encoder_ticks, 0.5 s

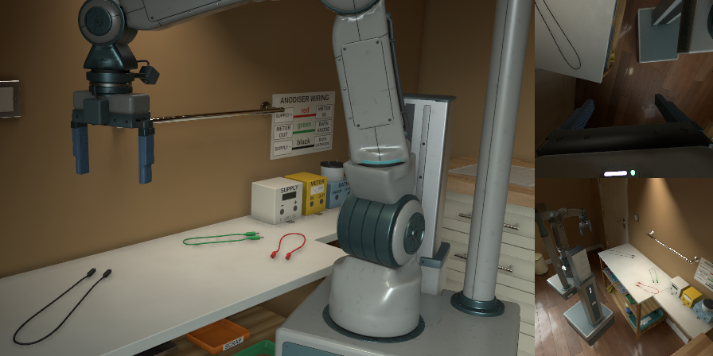R joints 15 10 -57 103 9 72 -74, 234 -384 1140, 0 0 -100, 0 100 0, 110. Torso joints 516. Base. Camera 949 199 1341, -89 -40 -22, -42 91 3
2219,2164,1399,3216,2150,2867,1201,110,516,0,0,2048

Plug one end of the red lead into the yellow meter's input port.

2219,2163,1399,3217,2149,2866,1201,110,516,-130,5,1997
